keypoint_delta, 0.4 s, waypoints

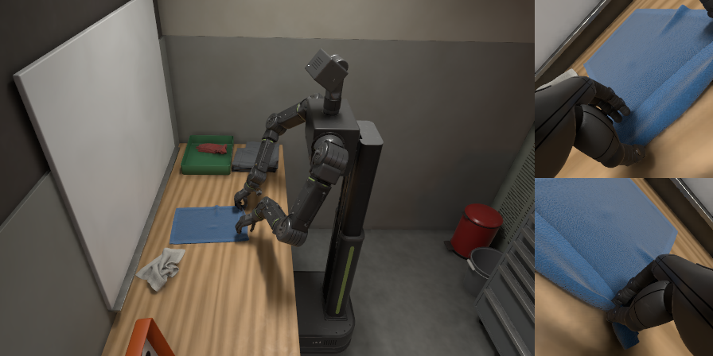R -105 1231 1410, 8 100 -3, -98 7 -19, 2, tips 15 29 105, 18 42 106, 1 44 107, -11 38 103, -23 40 91. L -76 1211 1236, -5 100 4, 100 5 -5, 39, tips 13 -14 104, 18 -65 106, 3 -65 105, -10 -66 102, -23 -68 92. Base. Camera 1254, 1 59 81, 100 -2 0

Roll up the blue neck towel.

R500500500495501499504500501t505543474i497475486m503486492r500500500l500500500 L515503501493503500484496500t500500500i501500500m500499500r500500500l500500500 B500500500
